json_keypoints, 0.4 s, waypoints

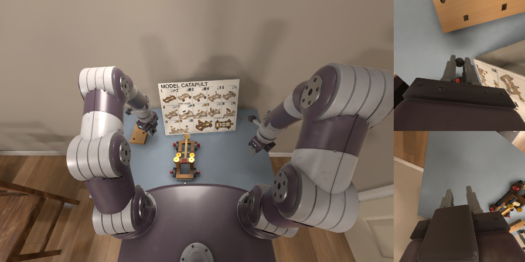R 315 -258 174, 0 0 -100, -58 82 0, 34. L 460 237 104, 0 1 -100, 87 -48 -1, 20. Base. Head 0 57. Camera 12 0 811, 54 0 -84, 0 -100 0
{"right": {"points": [316.0, -257.2, 293.9, 331.0, -279.6, 173.9, 299.8, -235.7, 173.9]}, "left": {"points": [459.5, 235.2, 223.7, 477.1, 226.8, 103.6, 441.9, 246.3, 103.8]}, "base": [0.0, 0.0, 0.000], "head": [0.000, 1.001]}

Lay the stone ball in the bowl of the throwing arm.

{"right": {"points": [315.8, -257.2, 293.9, 331.0, -279.5, 173.9, 299.8, -235.6, 173.9]}, "left": {"points": [459.5, 121.3, 224.8, 467.1, 116.6, 104.8, 449.7, 126.6, 104.9]}, "base": [-0.1, 0.2, 0.000]}
